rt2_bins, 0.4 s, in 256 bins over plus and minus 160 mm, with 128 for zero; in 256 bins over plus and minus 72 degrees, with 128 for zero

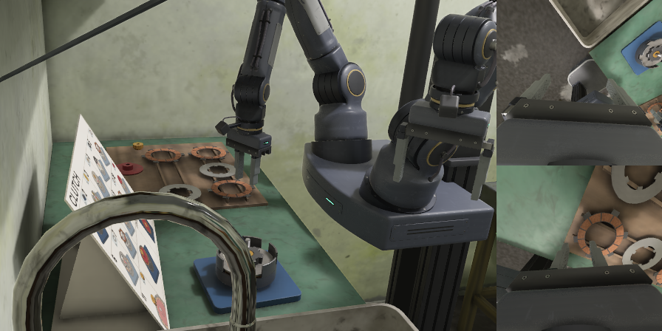R 326 -121 71, 0 0 -100, 52 -86 0, 39. L 178 421 280, 0 0 -100, 71 -70 0, 110. Base. Camera 708 1115 611, -28 -89 -37, -96 28 6

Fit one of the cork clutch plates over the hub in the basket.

0 127 128 121 128 128 128 164 128 128 128 128 128 128 0 128 128 128
